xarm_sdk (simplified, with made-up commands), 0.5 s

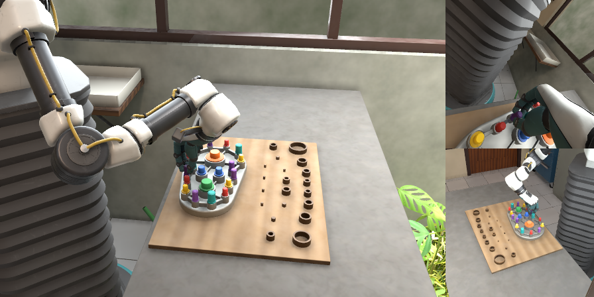R 315 -288 73, -1 5 -100, -13 99 5, 4, tips 13 38 124, 24 58 126, 5 57 125, -10 43 55, -22 42 51. Base. Camera -125 -1140 687, 47 73 -50, 84 -54 0
arm.set_servo_cartesian([315.0, -288.1, 73.2, 177.2, -0.2, -172.6])
arm.set_gripper_position(35)
arm.move_thumb(13.1, 38.4, 124.4)
arm.move_index(24.0, 57.8, 125.9)
arm.move_middle(5.5, 57.0, 125.4)
arm.move_ring(-10.4, 42.8, 55.5)
arm.move_little(-22.2, 42.2, 50.6)
base.move(0.0, 0.0, 0.0)

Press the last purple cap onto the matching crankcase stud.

arm.set_servo_cartesian([314.7, -288.5, 77.4, 177.2, -0.1, -172.5])
arm.set_gripper_position(0)
arm.move_thumb(16.4, 47.3, 121.5)
arm.move_index(22.9, 50.8, 122.9)
arm.move_middle(5.5, 53.1, 123.7)
arm.move_ring(-10.7, 43.1, 55.1)
arm.move_little(-21.5, 41.4, 51.5)
base.move(-0.1, -0.1, 0.0)
